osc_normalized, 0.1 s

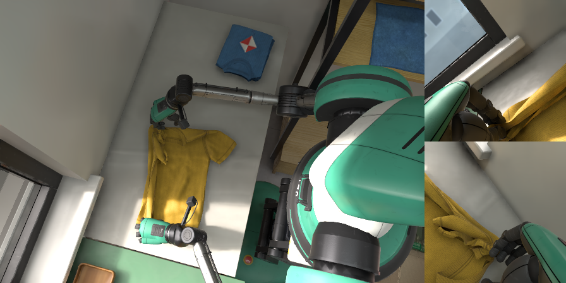R 501 -210 85, -16 -4 -99, 92 37 -16, 33, tips 15 23 124, 21 71 125, 4 70 125, -12 71 121, -28 73 109. L 485 135 28, 37 3 -93, -93 -7 -37, 0, tips 15 -38 125, 22 -52 126, 6 -51 126, -13 -47 122, -27 -49 110. Base. Camera 247 195 1199, 8 -32 -94, -97 -24 0

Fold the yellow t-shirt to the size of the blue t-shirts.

[-0.036, 0.002, 0.000, -0.010, 0.015, -0.112, 0.32, 0.000, 0.000, 0.000, 0.000, 0.000, 0.000, 0.000, 0.000, 0.000, 0.000, 0.000, 0.000, 0.000, 0.000, 0.000, 0.000, 0.000, 0.000, 0.000, 0.000, 0.000, 1.00, 0.000, 0.000, 0.000, 0.000, 0.000, 0.000, 0.000, 0.000, 0.000, 0.000, 0.000, 0.000, 0.000, 0.000, 0.000, 0.000, 0.000, 0.000]
